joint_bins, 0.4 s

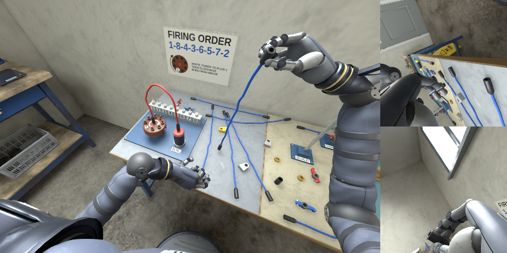R joints 43 22 -9 107 113 -59 28, 466 -64 513, -44 90 -4, 77 40 49, 11, tips 15 32 124, 23 58 126, 6 58 125, -10 43 55, -22 42 51. L joints -7 25 -19 138 52 -71 -116, 374 51 130, 80 -38 -47, 55 78 30, 66, tips 15 -6 124, 24 -87 125, 6 -87 125, -10 -40 66, -21 -39 60. Torso joints 707. Base. Camera 127 19 638, 65 16 -74, 24 -97 0

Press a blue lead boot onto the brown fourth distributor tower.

99 135 145 155 138 129 131 0 127 128 128 128 128 128 128 128 128 128 128 128 128 128 128 120 118 116 119 107 146 124 173 128 128 128 128 128 128 128 128 128 128 128 128 128 128 128 128 128 128 128
